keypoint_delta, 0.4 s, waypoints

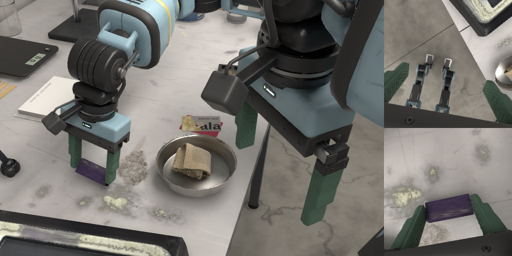R -177 530 543, -16 98 -9, -90 -11 43, 65. L 90 304 308, 0 100 0, -44 0 90, 110. Camera 567, 0 63 78, 100 -1 0

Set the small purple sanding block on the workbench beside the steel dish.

R480496502529500573530504551 L500500500
